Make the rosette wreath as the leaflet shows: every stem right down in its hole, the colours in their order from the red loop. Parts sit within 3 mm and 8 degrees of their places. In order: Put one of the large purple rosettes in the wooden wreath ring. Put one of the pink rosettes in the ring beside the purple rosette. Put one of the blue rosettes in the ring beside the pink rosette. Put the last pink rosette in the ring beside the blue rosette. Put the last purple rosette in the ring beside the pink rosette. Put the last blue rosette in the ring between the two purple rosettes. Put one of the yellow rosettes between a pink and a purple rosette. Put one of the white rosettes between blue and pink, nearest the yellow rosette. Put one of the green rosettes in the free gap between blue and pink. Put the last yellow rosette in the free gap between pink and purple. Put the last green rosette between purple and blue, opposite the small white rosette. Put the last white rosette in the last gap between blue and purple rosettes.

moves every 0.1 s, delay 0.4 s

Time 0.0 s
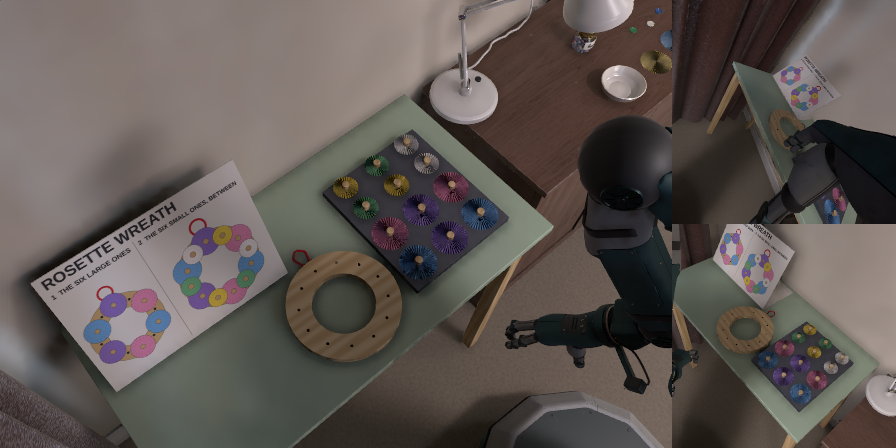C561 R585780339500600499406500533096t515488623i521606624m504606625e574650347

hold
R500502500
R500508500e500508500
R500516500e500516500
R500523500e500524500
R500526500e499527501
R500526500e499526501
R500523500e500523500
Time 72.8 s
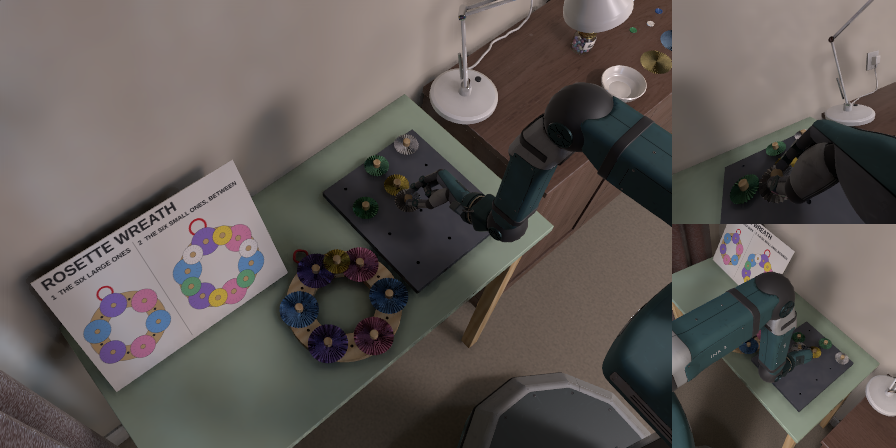C561 R536811433420559505506500600004t516533624i516559625m507545562e583695396

R482513461499491500500
R487514472500494500500
R493512484500496501500
R497508492
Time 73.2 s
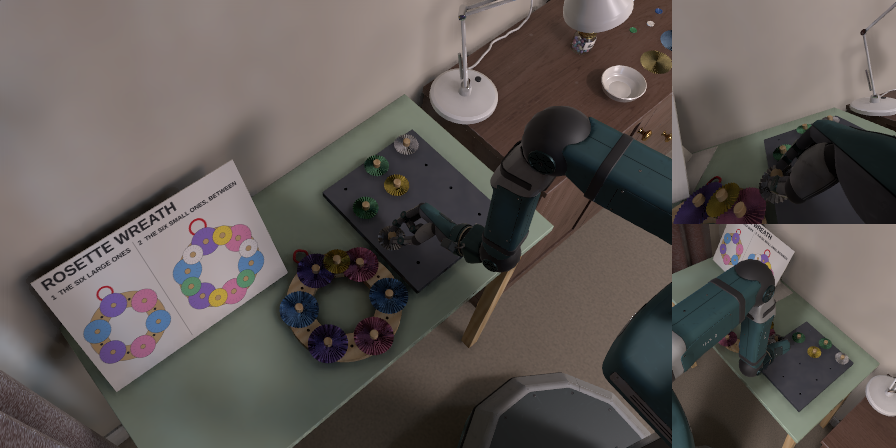C561 R526813411420560492490499599004t516533624i516559625m507545562e574696386

R499504497
hold
hold
hold
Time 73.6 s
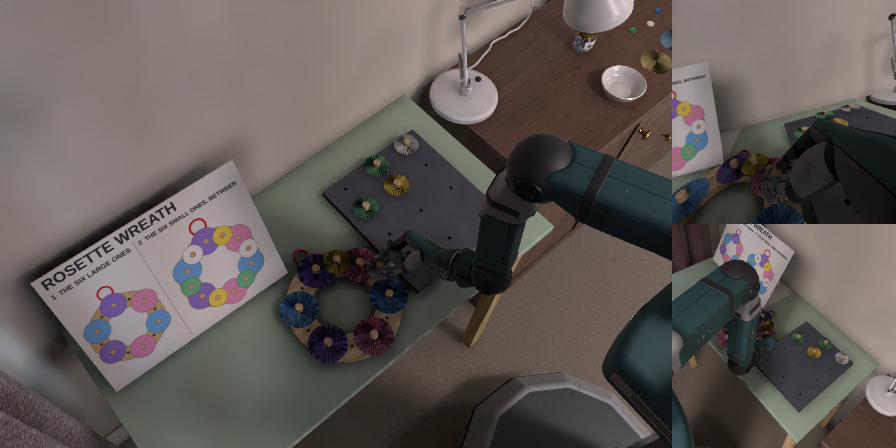C561 R521818399421559485481500598004t516533624i516559625m507545562e569701379

R500501501
R500502500
R500504500
R500505500
R501506500
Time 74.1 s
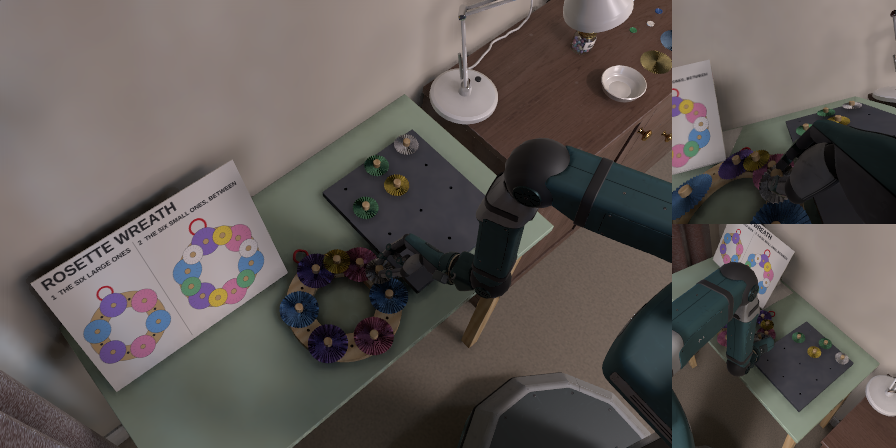C561 R520819398421559484480500598004t516533624i516559625m507545562e569703379

R501506500
R500506500
R500506501
R500505500
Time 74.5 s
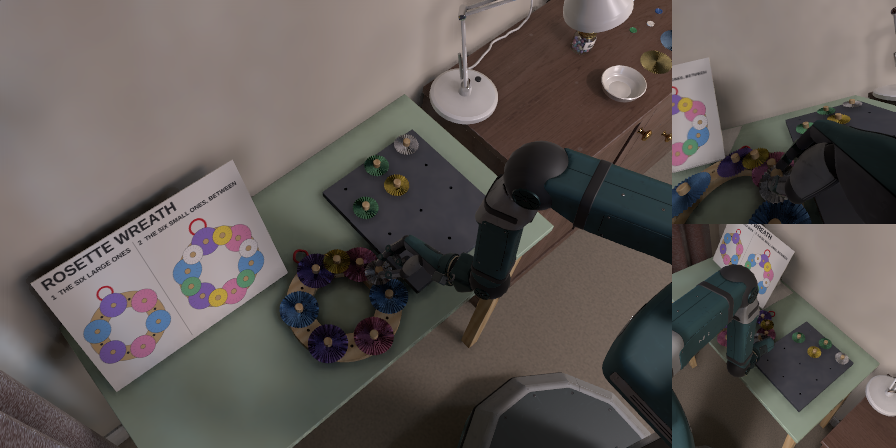C561 R520821398421559484480500598004t516533624i516559625m507545562e569704378

R501505500
R501505500
R500504501
hold
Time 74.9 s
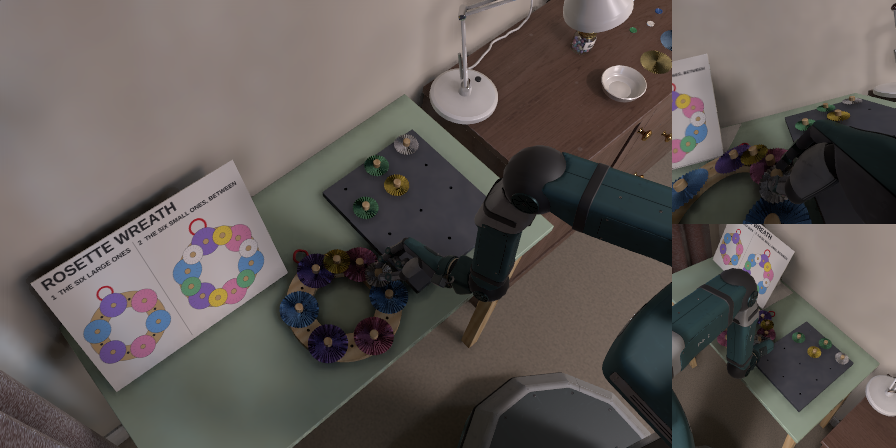C561 R520824398421559484480500598004t516533624i516559625m507545562e569707378

hold
R500500500t500508498i501492498
R500499500t500503499i500497499
R500496500t500499500i500501500
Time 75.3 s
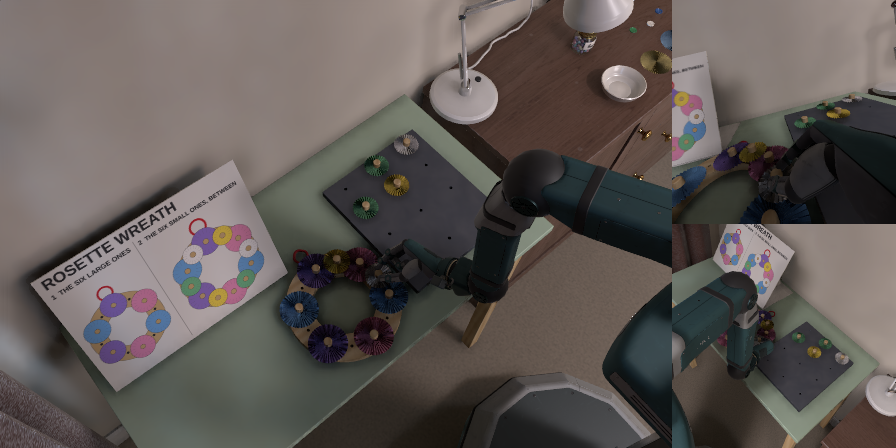C561 R520825398421559484480500598004t516533624i516558625m507545562e570709378

R500492501t500497500i500503500
R500487505500501500500t500495500i499505500
R499485512500502500500t500485500i500516500m500499505
R498485523500504500500t500488500i500514500m500499504
R497488533500505499500i500510500m500499508
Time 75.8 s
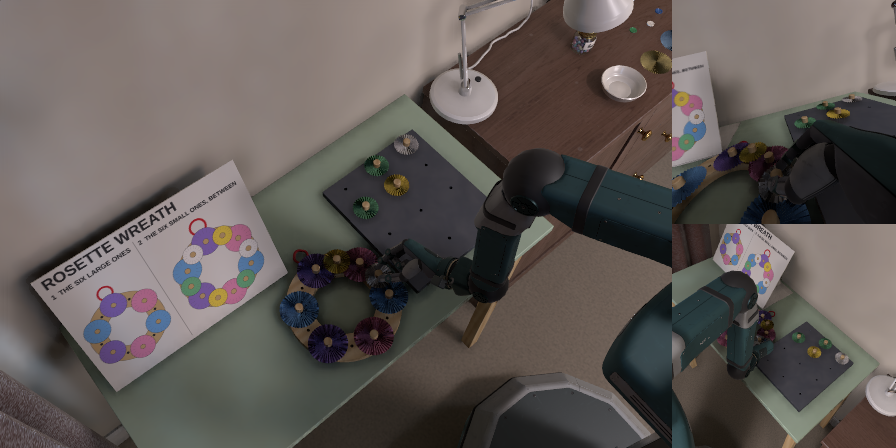C561 R520825398421559484480500598005t516532624i516560625m507545562e570708378

R496493544500507499500m499500506
R496498550500507500500m499500506
R497500552500507500500m500500504
R498501549500507499500
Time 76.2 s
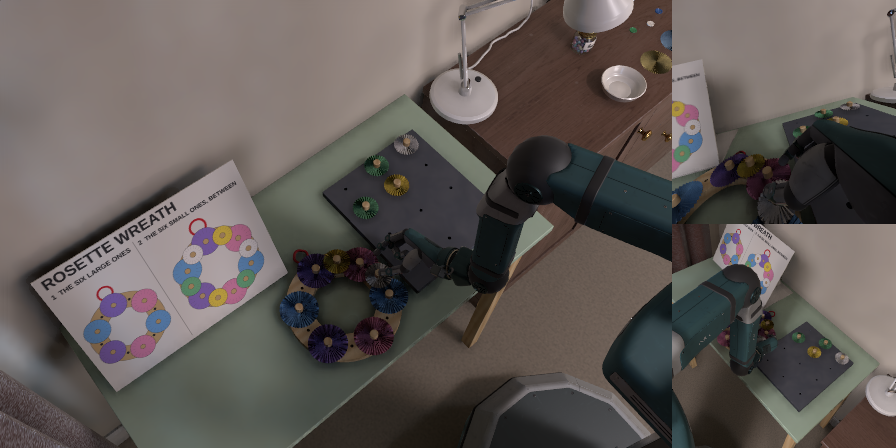C561 R520819403421559487483500599022t516520624i515572626m507544566e570702381

R499503540500505499500
R500505528500504500500m500500501
R501505517
R501504508
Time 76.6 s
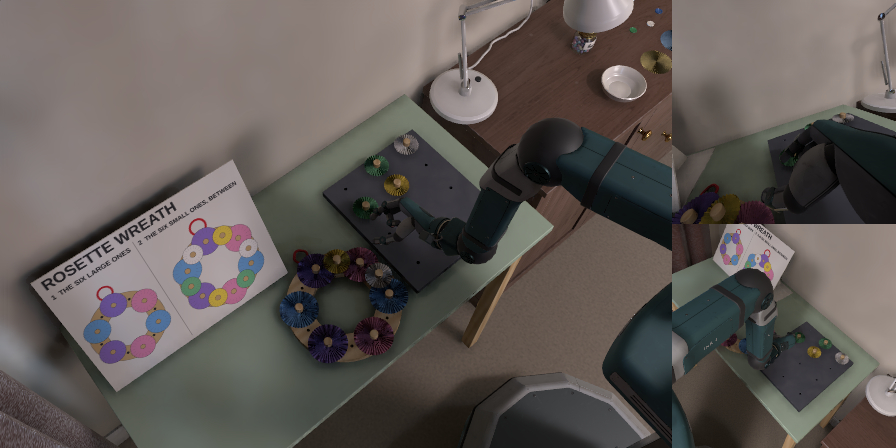C561 R518817422420560494493500600026t516518624i515575625m506543573e575702388

R501502503
hold
hold
hold
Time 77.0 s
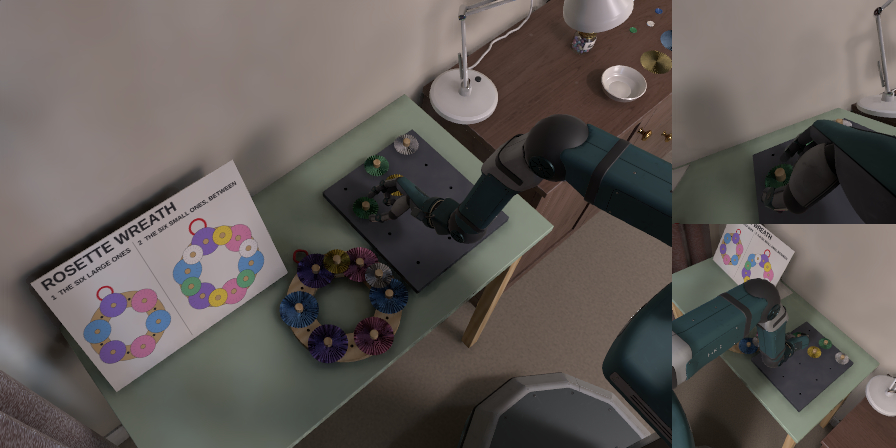C561 R517819435420560499499500600026t516518624i515575625m506543574e579705391

R498503503t500505500i500495500
R496506506
R495509508500500500500i500495500
R495510508t500504500i500495500
R496509506t500504500i500496500
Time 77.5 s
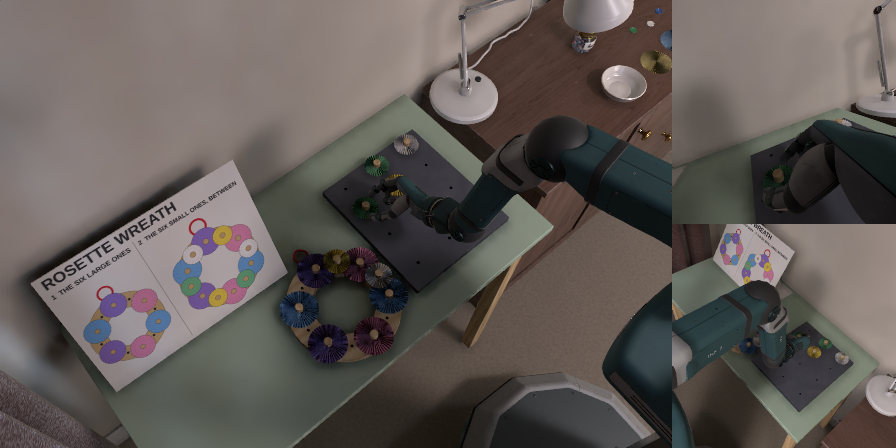C561 R517820436420560499499500600027t516518624i515575625m506543574e579706391

R499508503
R500504502500500500500i500497500
Rt500505499i501493499m500500498
Rt499501500i500497500m500501500
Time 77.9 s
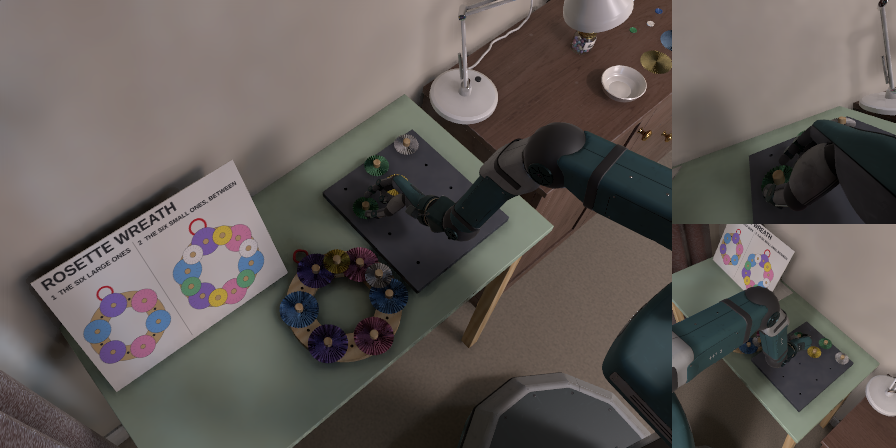C561 R515823439420560499499500600019t516523624i515570626m506543574e580711391

Ri499501500
Rt500503500i500496500m500500501
Rt500504500
hold
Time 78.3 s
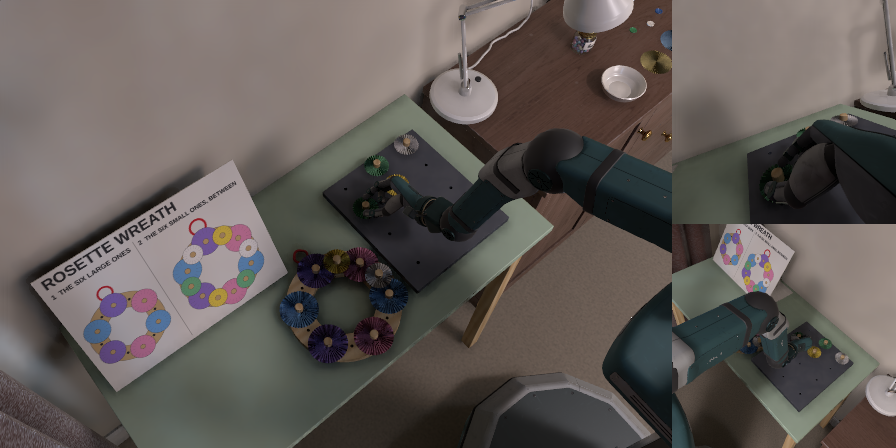C561 R514825439420560499499500600013t516526624i516565625m506543574e580713391

Rt499504500i500495500
Rt500501500i500499500
Rt500503499i500496499
Rt501507498i501492497m500500497
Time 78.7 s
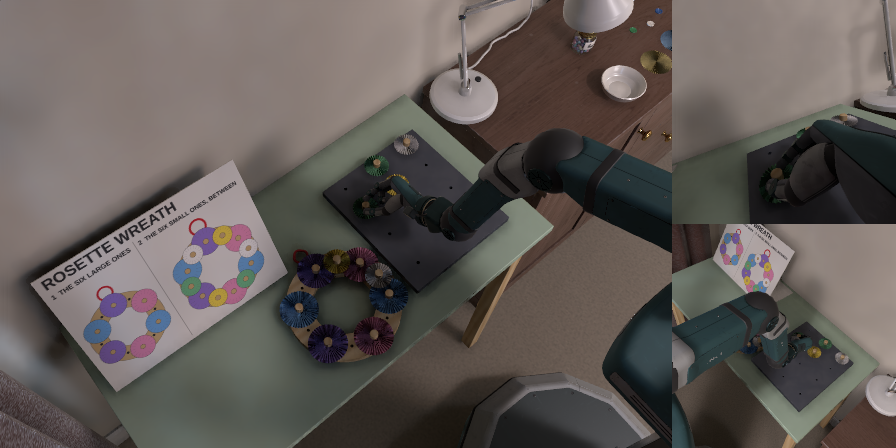C561 R514825439420560500499500600007t515530624i516560625m507544574e580713391

Rt501511497i502489496
Rm500500497
Rt501512497m500500497
R500499500m500500497
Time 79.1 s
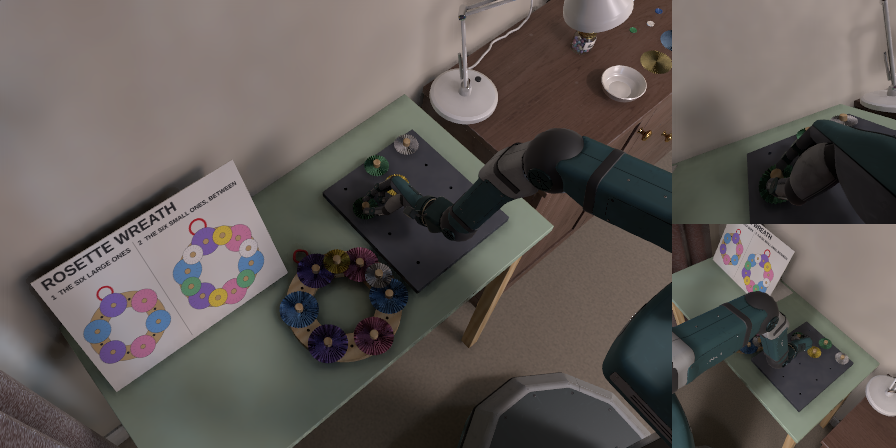C561 R514825439420560500499500600005t515531624i516559625m507544574e580713391

R500496500m500500497
R500491500t501511497m500500497
R501485500
R500480499m500500497
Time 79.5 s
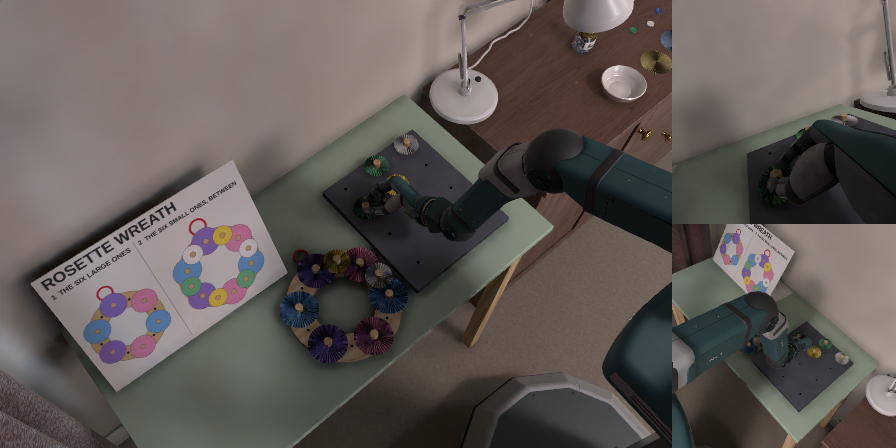C561 R514825439420560500499500600004t515532624i516558625m507544570e580713391

R501479495
R501479489500499500500m500500497
R502483479500497500500
R504488469500496500500
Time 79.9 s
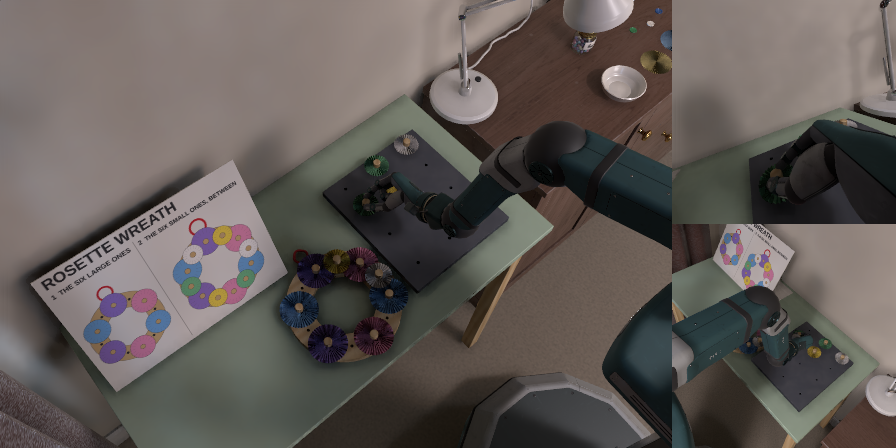C561 R515821439420560500499500600004t515532624i516558625m507544567e580709391

R505495460500495500500m500501498
R505499454500494500500
R506501451500493500500
R506500451500493500500
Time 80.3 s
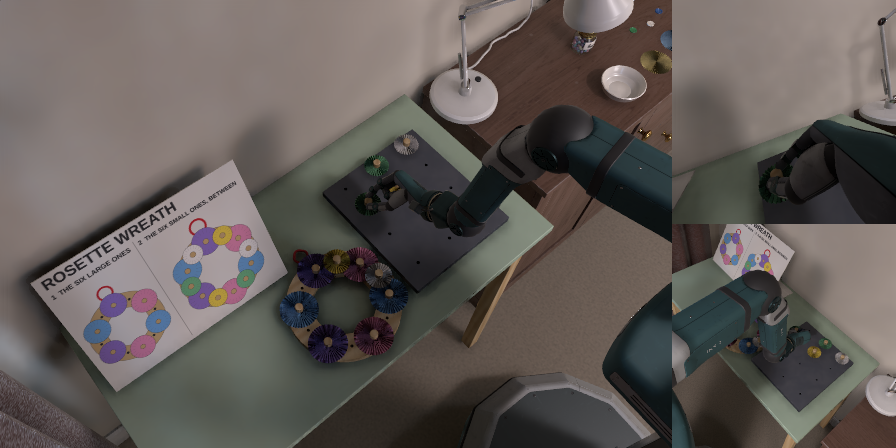C561 R516813433420560498497500600004t515532624i516558625m507544564e578700391

R505500451500493500500
R505500450499492501500
R506501450499492501500
R506503451500492500500
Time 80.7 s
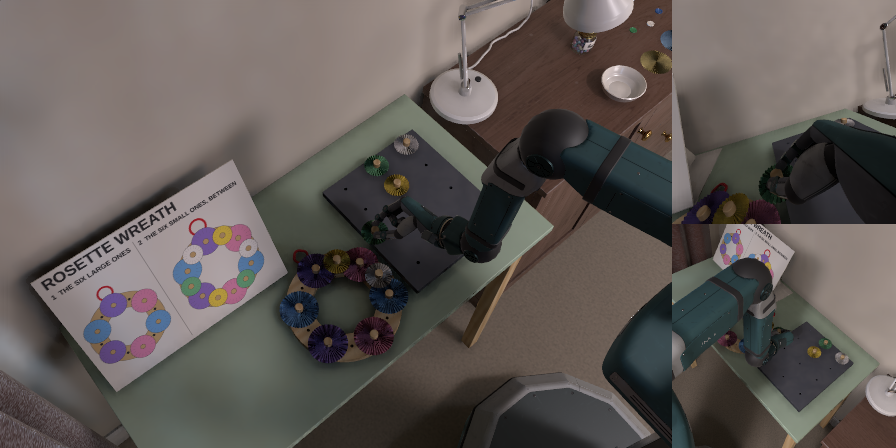C561 R519812414421561491488500599004t515532624i516558625m507545562e574695386

R505506453500491500500
R504510456500492500500
R504513464500493500500
R503514474500495500500
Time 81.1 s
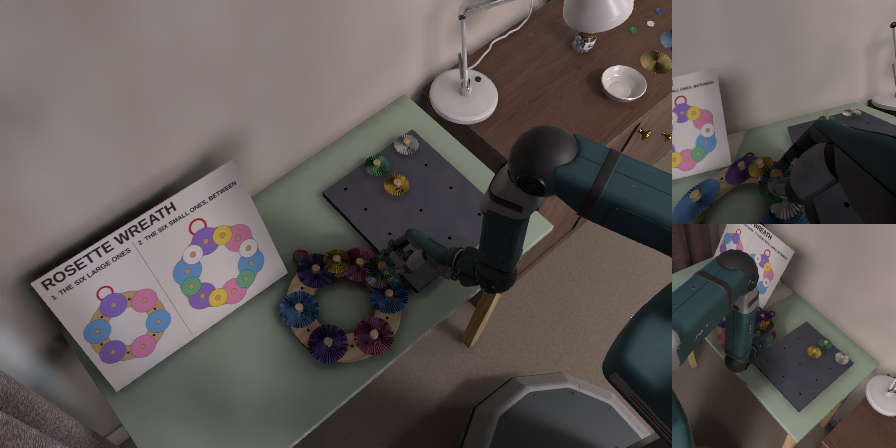C561 R522812394422560483478500598004t515532624i516558625m507545562e569695378

R501512485
R500508494499499501500
R500504497
hold
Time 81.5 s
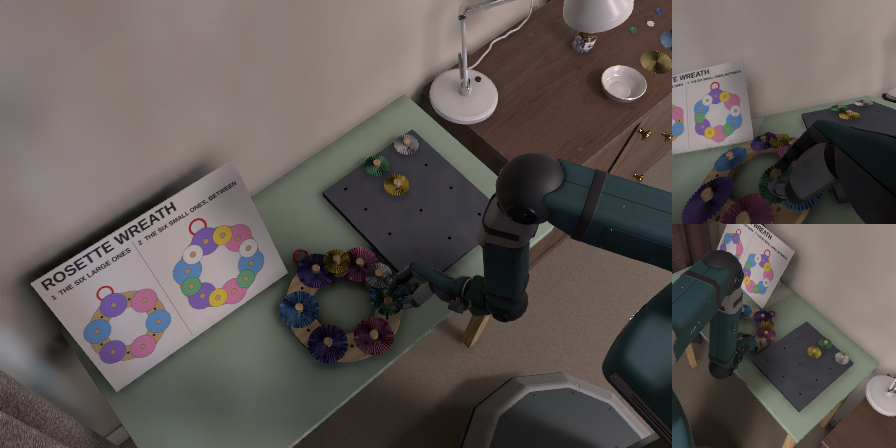C561 R524816377425561474468500595004t515532624i516558625m507545562e564699370

R500500500
hold
hold
R500502500
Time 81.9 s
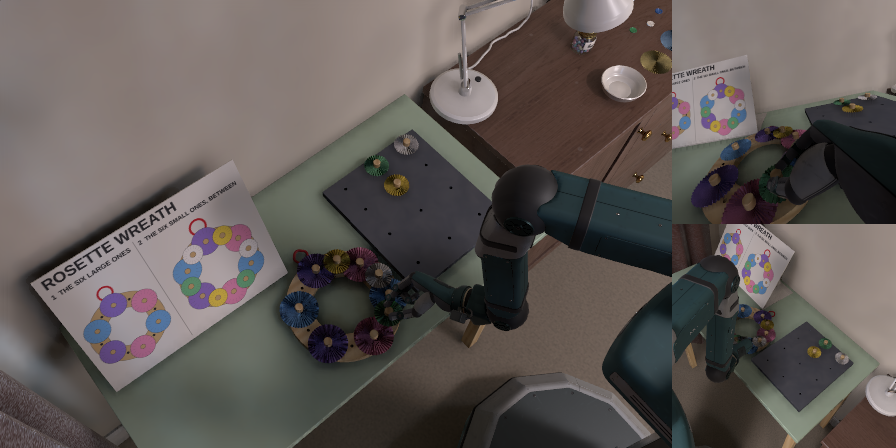C561 R524819375425560473466500594004t515532624i516558625m507545562e563703368

R500503500
R500505500
R500505500
R500506500
R501506500
R501506501
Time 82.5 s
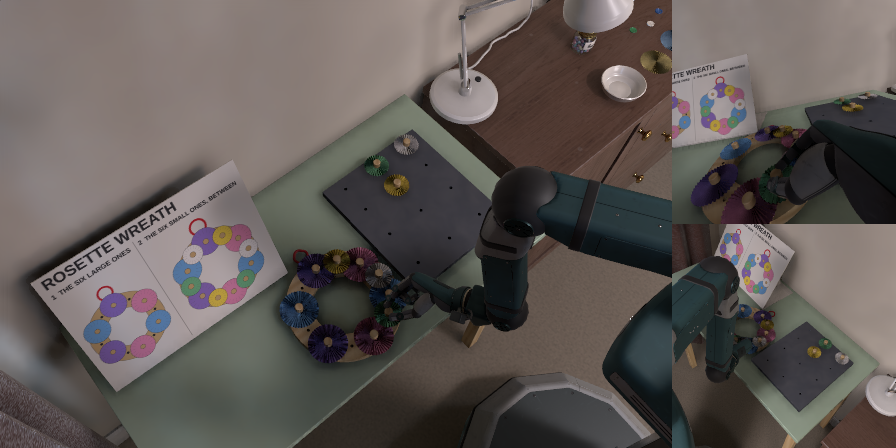C561 R524820375425560473466500594004t515532624i516558625m507545562e563704368

R500505501
R500506500
R500506500
R500504500
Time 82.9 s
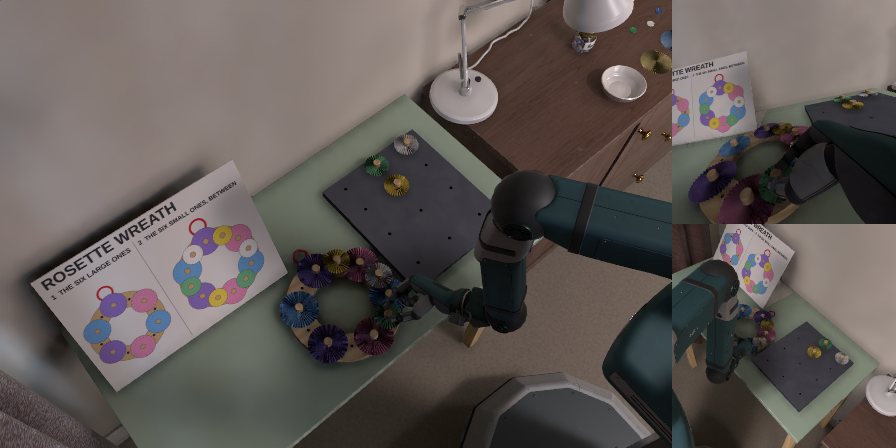C561 R524823374425560473466500594004t515532624i516558625m507545562e564706367

hold
hold
Rt501506499i501495499
R500499500t500499500i500499500
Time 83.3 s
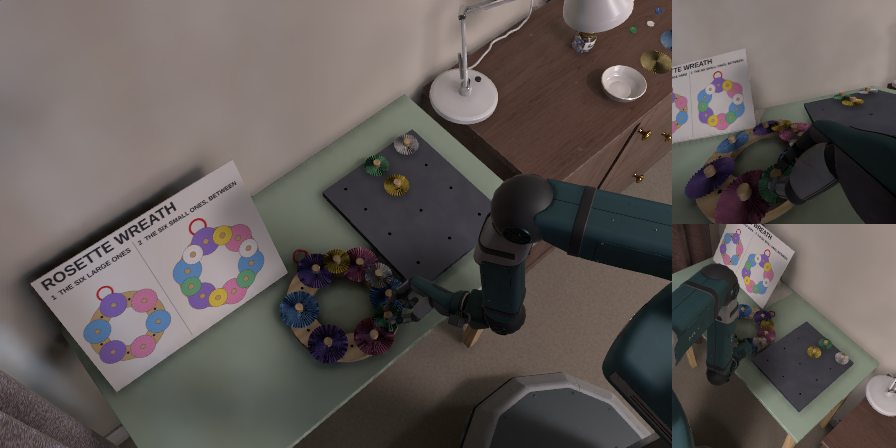C561 R524825375425560473466500594004t515532624i516558625m507545562e564709367

R500496500t500498500i500502500
R500492501t500495500i500504500
R501488506500501500500t500490500i500512500m500500502
R502485512500503500500t500487500i499516500m500499507
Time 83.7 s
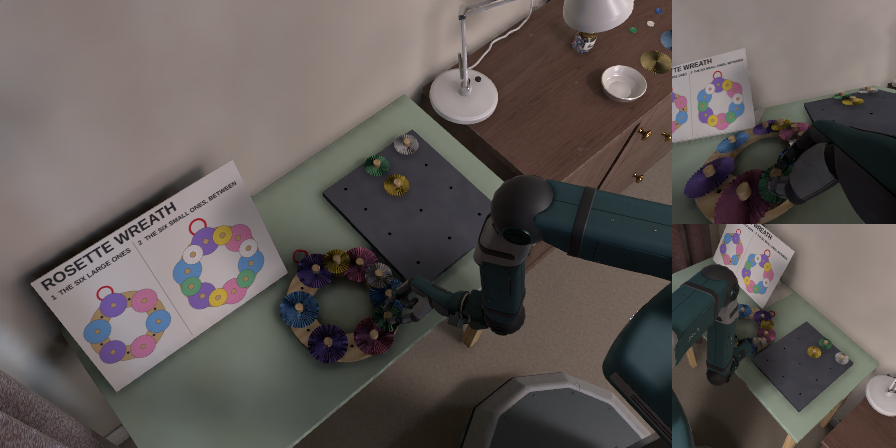C561 R524825375424560473466500594004t516532624i516558625m507545562e564709367

R504485524500505500500t499491500i499512500m500499506
R506488535500508500500m500500506
R507492546500510500500m499500506
R508497553500511500500
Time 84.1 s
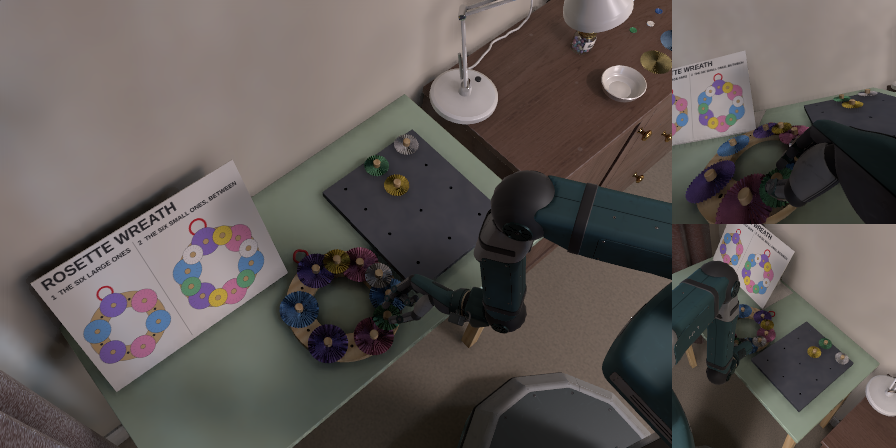C561 R524822376424560473467500594012t516527624i516563625m507545563e564706368

R508499556500512500500
R510500557500511500500
R510500558501511500500m500500501
R510500558500511500500
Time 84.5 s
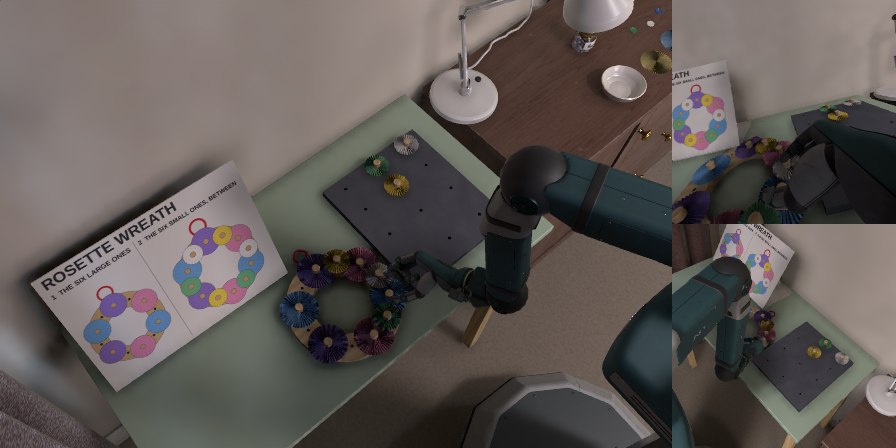C561 R526817389422560481477500597026t515518624i515575625m507544570e568701376

R510499557500510500500
R510499557500510500500
R510501555501509500500
R510502551501508500500
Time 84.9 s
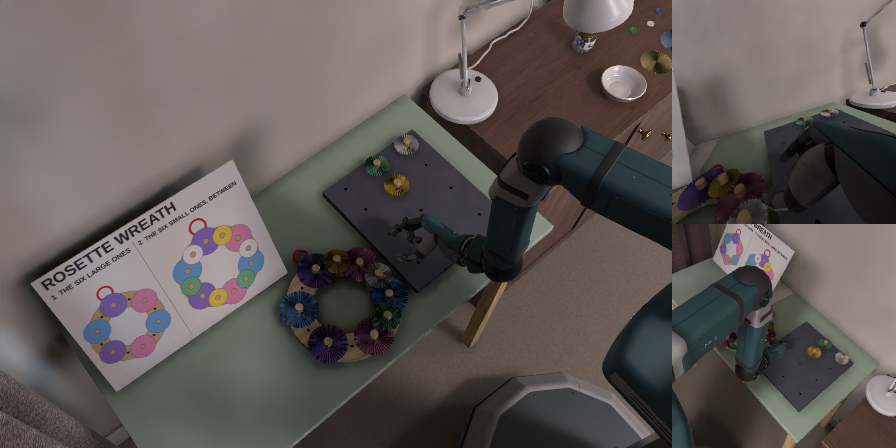C561 R529817413420560494493500600027t515518624i515575625m506544574e575700387

R509504541500506500500
R507505530500505500500
R504505517
R503504508
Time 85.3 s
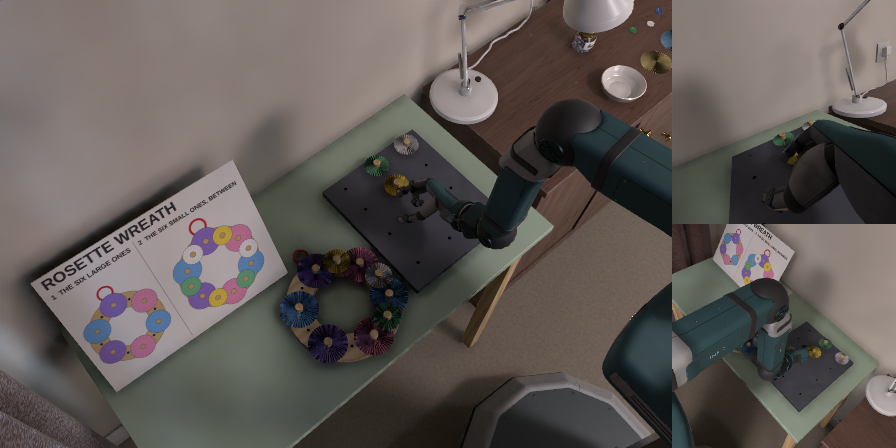C561 R532817436420559505506500600027t515518624i515575625m506544574e583702396

hold
hold
hold
hold
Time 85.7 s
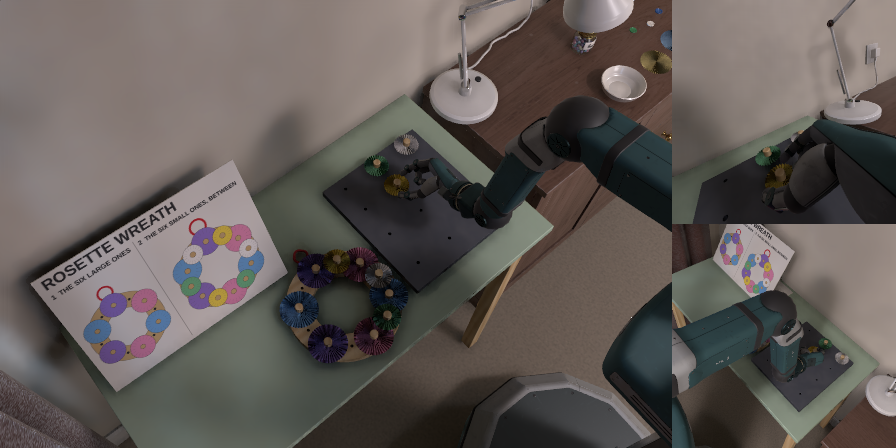C561 R534819449420559511513500599027t515518624i515575625m506544574e588705399

R498503504t500505500i500495500
R496506508
R495509509t500505500i500495500
R496510509500500500500t500504500i500495500
R498509506t500504500
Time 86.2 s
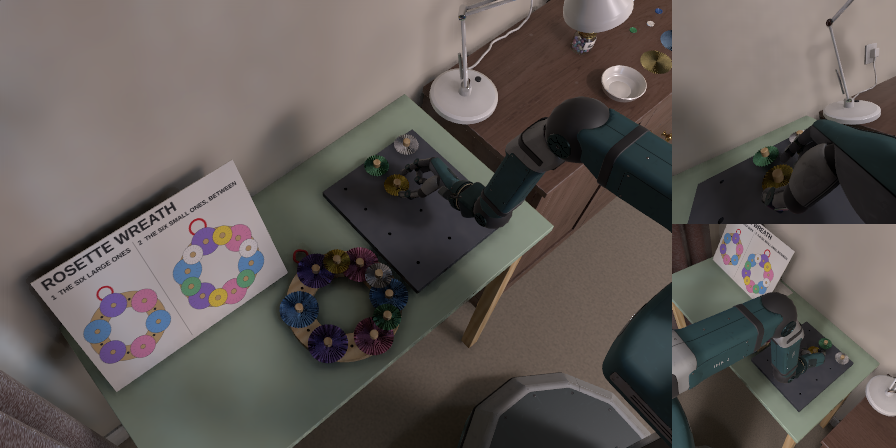C561 R535820450420559511513500599027t515518624i515575625m506544574e588706400

R499507503t500501500i500498500
Rt500505499i500494499m500500499
R500501501t500502500i500497500m501500500
Rt500506499i500494499m500500499
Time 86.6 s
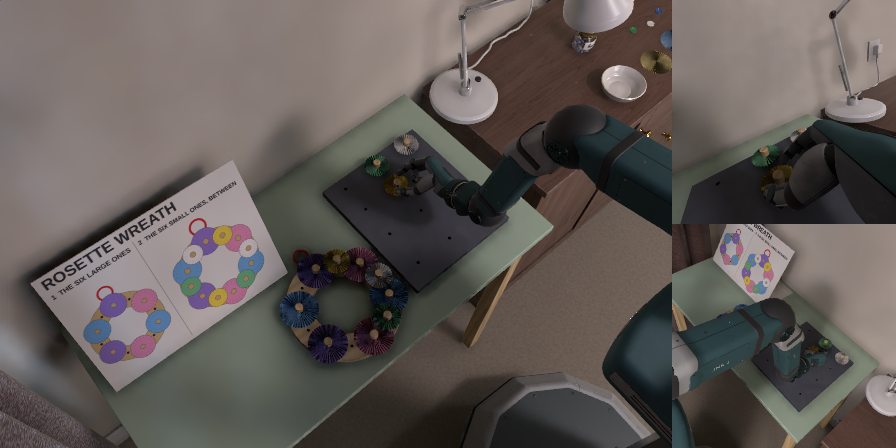C561 R533823453420559511514500599019t515523624i515570626m506544574e588710399

Rt500500501i500502500m500500501
Rt500503500i500496500
Rt500503500
Rt500505500
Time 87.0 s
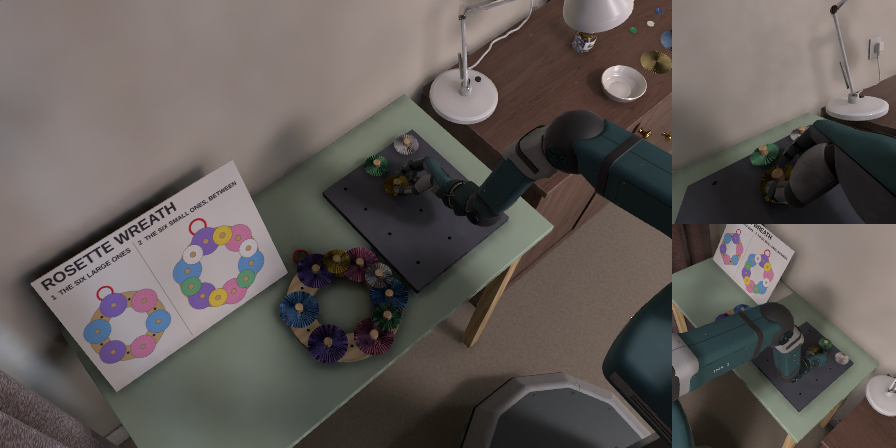C561 R532825454420559511514500599012t515527624i516565625m506544573e589712399

Rt500504500i500495500
Rt500504500i500495500
Rt500502499i500497499
Rt500507498i501494498m500500498
